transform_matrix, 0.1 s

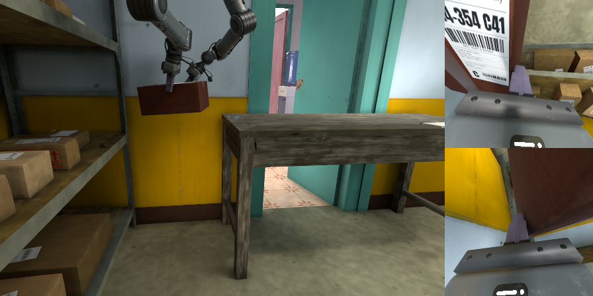R 232 -413 787, 59 23 -77, -22 97 11, 0. L 200 -169 790, 29 -15 -94, -8 98 -18, 0. Base. Camera -345 901 827, 25 -93 -26, -97 -26 2
right matrix: -0.773 -0.225 0.593 0.232 -0.107 0.968 0.227 -0.413 -0.625 0.112 -0.773 0.787; gripper: 0.000
left matrix: -0.953 -0.083 0.291 0.200 -0.132 0.979 -0.154 -0.169 -0.273 -0.185 -0.944 0.790; gripper: 0.000
base: 0.000 0.000 0.000

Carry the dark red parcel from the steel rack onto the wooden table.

right matrix: -0.768 -0.247 0.591 0.232 -0.094 0.956 0.277 -0.400 -0.633 0.157 -0.758 0.790; gripper: 0.001
left matrix: -0.952 -0.062 0.301 0.201 -0.123 0.974 -0.188 -0.184 -0.281 -0.216 -0.935 0.798
base: -0.054 -0.008 0.000
